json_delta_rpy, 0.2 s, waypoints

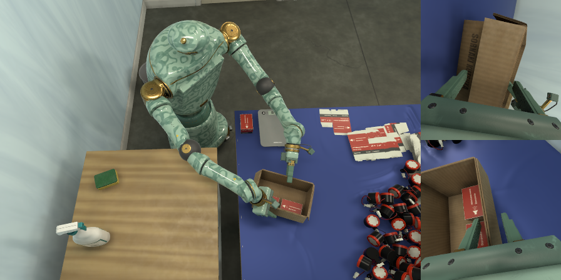R 823 -216 100, 52 27 -81, 45 -89 -1, 42. L 779 -62 93, 52 -73 -44, 20 -40 90, 93. Camera 888 -550 1345, -36 27 -89, 71 70 -7

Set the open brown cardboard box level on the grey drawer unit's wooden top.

{"right": {"position": {"x": 0.8, "y": 0.1, "z": -1.8}, "rotation": {"roll": 0.0, "pitch": 0.0, "yaw": -0.1}}, "left": {"position": {"x": 0.5, "y": -1.2, "z": -1.5}, "rotation": {"roll": 0.1, "pitch": 0.0, "yaw": 0.3}}}
